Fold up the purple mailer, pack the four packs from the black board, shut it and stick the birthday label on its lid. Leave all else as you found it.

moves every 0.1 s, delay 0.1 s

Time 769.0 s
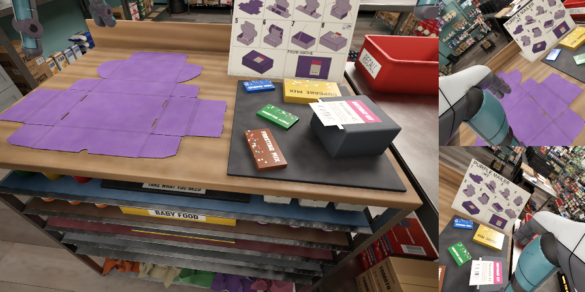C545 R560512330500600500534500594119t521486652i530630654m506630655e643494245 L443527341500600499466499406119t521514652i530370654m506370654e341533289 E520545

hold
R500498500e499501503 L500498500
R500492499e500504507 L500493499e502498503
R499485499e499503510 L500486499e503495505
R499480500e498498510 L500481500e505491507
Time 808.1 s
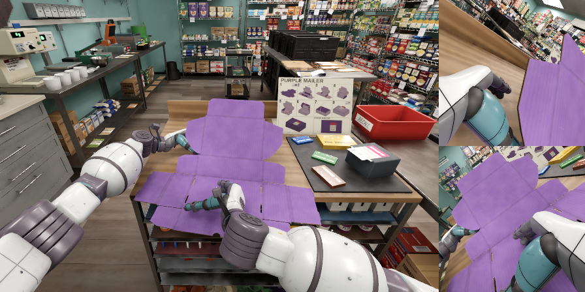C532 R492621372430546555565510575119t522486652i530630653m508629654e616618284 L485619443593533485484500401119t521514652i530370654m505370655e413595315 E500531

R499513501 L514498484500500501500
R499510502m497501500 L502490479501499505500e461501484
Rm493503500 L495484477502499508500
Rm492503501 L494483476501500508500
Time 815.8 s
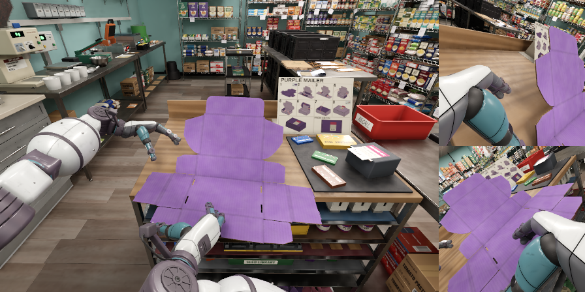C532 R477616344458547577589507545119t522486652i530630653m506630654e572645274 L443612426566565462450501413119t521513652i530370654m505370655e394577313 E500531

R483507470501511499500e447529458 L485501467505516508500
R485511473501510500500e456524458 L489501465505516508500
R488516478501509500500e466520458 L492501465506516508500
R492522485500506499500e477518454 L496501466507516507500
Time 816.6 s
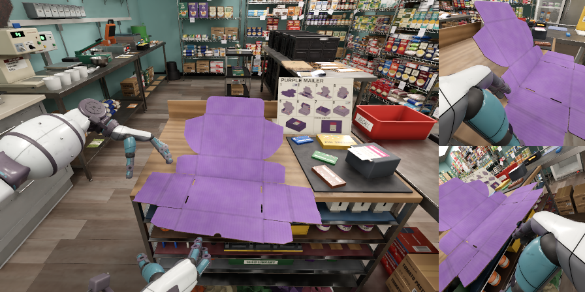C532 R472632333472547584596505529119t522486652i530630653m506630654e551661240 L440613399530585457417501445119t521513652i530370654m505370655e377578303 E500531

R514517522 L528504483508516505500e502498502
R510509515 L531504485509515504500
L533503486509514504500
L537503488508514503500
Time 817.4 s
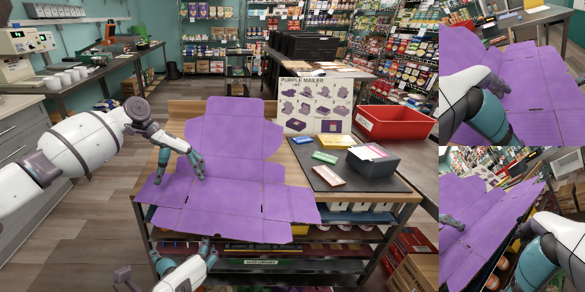C532 R475637339472547584596505529119t522486652i530630653m506630654e555661241 L471617389505596473401501485119t521513652i530370654m505370655e387579309 E500531

L550505495508513501500e528503515
L551504495508514501500e530502515
L548505496508513501500e529502513
L530507498505508500500e519503508
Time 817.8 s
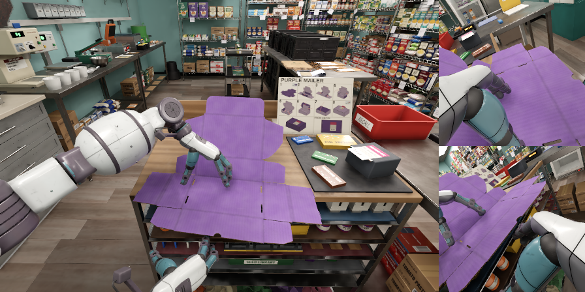C532 R475637339472547584596505529119t522486652i530630653m506630654e555661241 L493620388499599484400500505119t521513652i530370654m505370655e400580316 E500531

L511511500e507505501
L500513501
L500512502
L501515501
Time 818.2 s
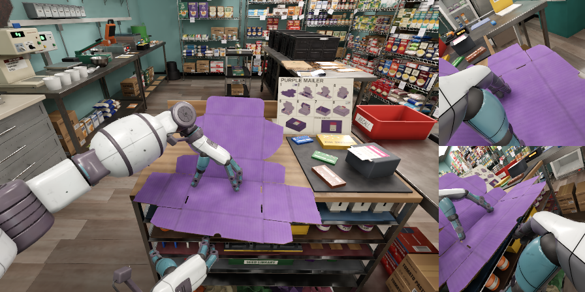C532 R475637339472547584596505529119t522486652i530630653m506630654e555661241 L496623389500599486400501508119t521513652i530370654m507370654e403582317 E500531

L501518501
R501501502 L500518501
R501501503 L499517502499499504500m498498501
R503501505500498500500 L498516505498497505500
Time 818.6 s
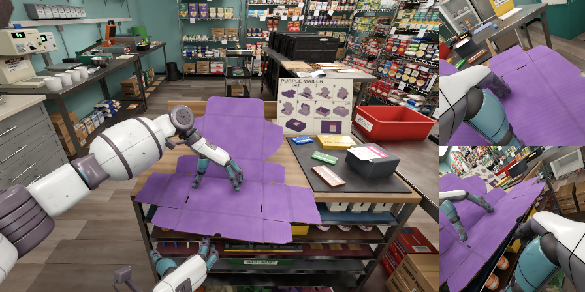C532 R475637339472547584596505529119t522486652i530630653m506630654e555661242 L497624389504599488400505508119t521514652i530370654m508371653e402584316 E500531

R506501508500495500500 L496516510498494506500m497497502
R509502510500493500500 L495515514498492506500t500501500
R510501511500492501500e525497506 L493515516499491505500
R509502511499493501500e527495511 L492515516499491505500m494503503
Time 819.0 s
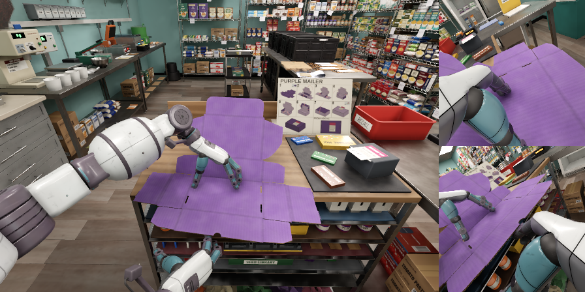C532 R478637342464546581592505538119t522486652i530630653m506630654e563661243 L495624393504599487400504500119t524512652i530370654m511364653e402583317 E500531

R507501509500494500500e525493513 L492515514499492505500t497502499m494506503
R504501506500496500500e516495509 L494516510t496503498m493508503
L495516506t496504498m492510503
Lt495504499m492511503
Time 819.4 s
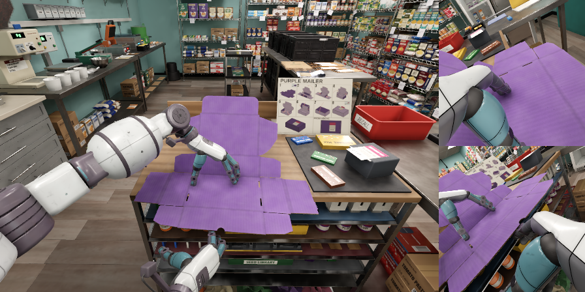C532 R480637344459546579590505543119t522486652i530630653m506630654e570659247 L494624396505599487400504494119t523513652i530370654m511363654e402583317 E500531

Lm492512503
Lm491514503
Lm491515503
R499502504 Lm491516503
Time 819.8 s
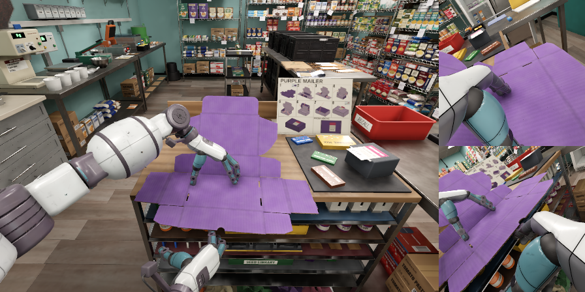C532 R480637344459546579590505543119t522486652i530630653m506630654e570659247 L494624396505599488400505495119t521515651i530370654m508364654e402583316 E500531

R499503505 Lm492517503
R500504505 Lt498500500m492518503
R500503504 Lm493518503
Lt498499500m494519503
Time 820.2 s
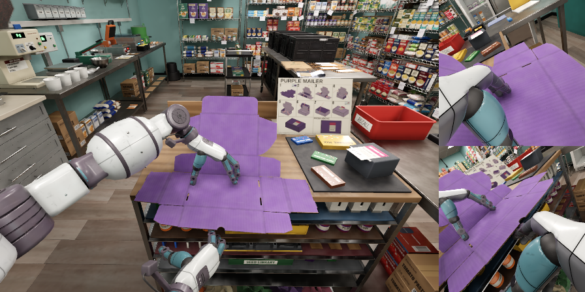C532 R480637345459546579590505543119t522486652i530630653m506630654e570659247 L495624396506599488400505495119t521516651i530370654m504366654e402583316 E500531

Lm495519503
Lt498498500
Lt498497501m496520503
Lt499496501m497520503
Lt499496501
Lt499495501m498520503
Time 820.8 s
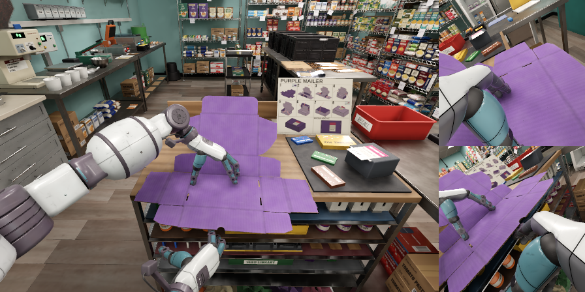C532 R480637345459546579590505543119t522486652i530630653m506630654e570659247 L494624396506599488400505494119t521515651i530370654m503368654e401583316 E500531

Lm499520503
Lt498494501m499521503
Lt498493502m499521503
Lt498493502m499521503
Lt499492502m500522503
hold
Lt499494501
Lt498495500m500523503
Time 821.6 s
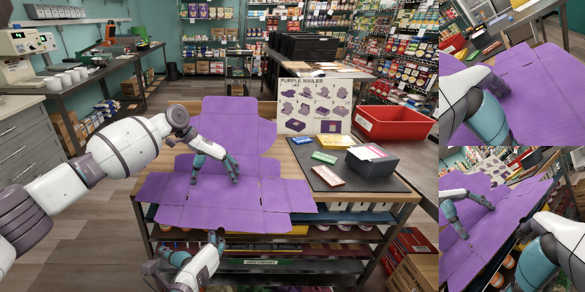C532 R480637345459546579590505543119t522486652i530630653m506630654e570659247 L494624396506599489400505494119t521513651i530370654m505368654e401583316 E500531

hold
Lt499495501
Lt499495501m500523503
hold
hold
Lm499523503
hold
hold
Lt500495501
Lm500523503
hold
hold
hold
hold
hold
Lm499523502
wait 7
Lm500523502
hold
hold
Lt500495502
hold
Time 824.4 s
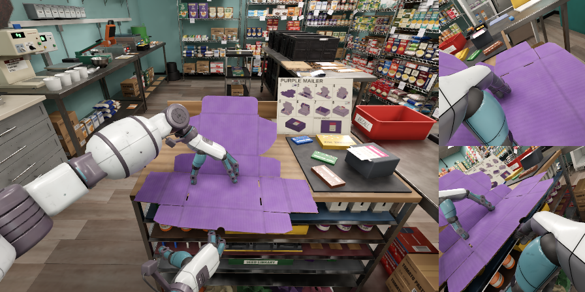C532 R480637344459546579590505543119t522486652i530630653m506630654e570659247 L494624397506599489400505493119t522512651i530370654m506370655e401583316 E500531

hold
Lt500495501
Lt500496500
Lm499523502
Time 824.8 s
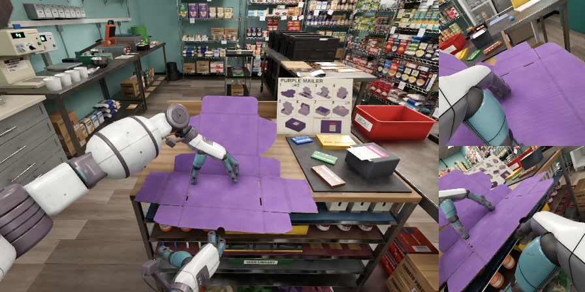C532 R480637344459546579590505543119t522486652i530630653m506630654e570659247 L494624397506599489400505493119t522512652i530370654m506370655e401583316 E500531

Lt500496501
Lt500496501
R503492501
R507479499e500498506 Lm499521502
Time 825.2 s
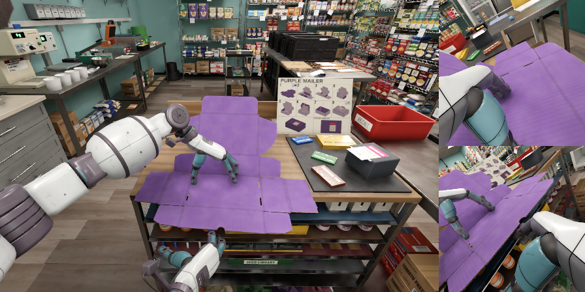C532 R480636344460546579590505543119t522486652i530630653m506630654e570659247 L494624397506599489400505493119t522512652i530370654m506372654e401583316 E500531

R506470498e497497511 Lm499520502
R503467500e491496514 Lt501496501
R501467507i501500500e488495517 Lm499519502
R501469513500500499500e487494521 Lm500517502
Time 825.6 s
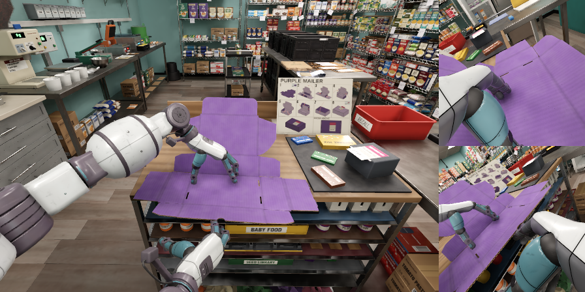C532 R482622344459546579590506543119t522486652i529629654m506630654e567657252 L494623397504599489400504494119t521512652i530370654m505373654e402582317 E500531

R501474521e489493523 Lm500516502
R501479527e491491524 L494520500m500515503
R501485532i504503499e495490523
R502493536e499491520 Lt501496501m500514503
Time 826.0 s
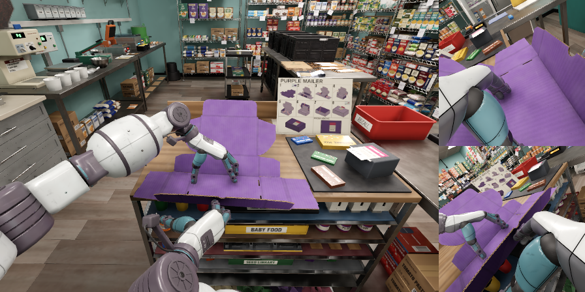C532 R483612354460547579590506543119t522486652i527628654m506630654e562654262 L494623397504599489400503494119t522511652i530370654m506373655e402582317 E500531

R502501537i505503499e503492516
R502508537i505503499e505494513 Lt501496501m499513502
R502509526i504501500e505496507 Lt500500501
R501506512i501500500 Lt500501500m499512502
